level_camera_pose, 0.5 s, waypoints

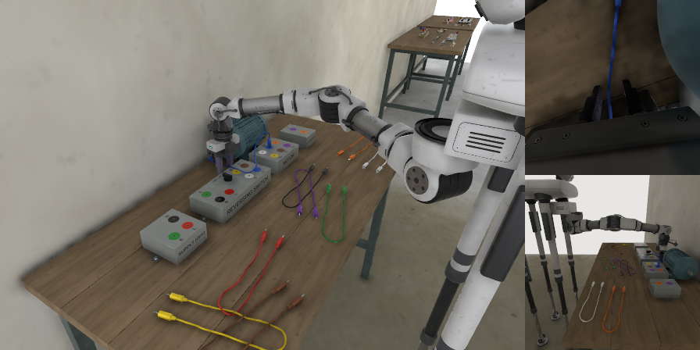R -132 619 1061, 0 100 -1, 67 1 74, 34. Base. Camera 646, 0 52 86, 100 0 0
R467655515500600499567501574034 B500500500

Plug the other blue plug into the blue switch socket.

R467655515500600499567501574000
